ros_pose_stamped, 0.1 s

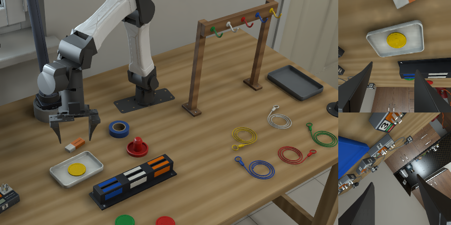R 270 -323 128, 91 12 -39, 7 89 44, 75. L 256 -17 105, 42 -12 -90, 29 96 0, 75. Camera 1293 -391 1052, -67 43 -61, 49 87 7
right_pose: {position: {x: 0.2697, y: -0.3234, z: 0.1276}, orientation: {x: 0.154, y: 0.819, z: 0.173, w: 0.525}}
right_gripper: {position: 0.0750}
left_pose: {position: {x: 0.2560, y: -0.0169, z: 0.1047}, orientation: {x: 0.142, y: 0.964, z: -0.032, w: 0.223}}
left_gripper: {position: 0.0746}

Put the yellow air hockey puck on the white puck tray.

left_pose: {position: {x: 0.2527, y: -0.0147, z: 0.1105}, orientation: {x: 0.143, y: 0.959, z: -0.032, w: 0.243}}
